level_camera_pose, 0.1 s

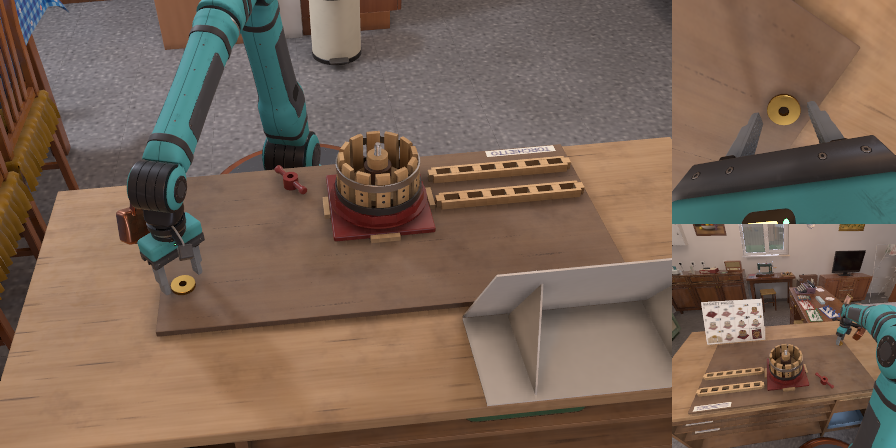R -342 1010 1001, 0 100 0, -71 0 -70, 64. Camera 1049, -3 66 75, 100 4 0
R415752500500600500429500430064

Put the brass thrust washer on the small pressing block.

R415755500500600500429500430064
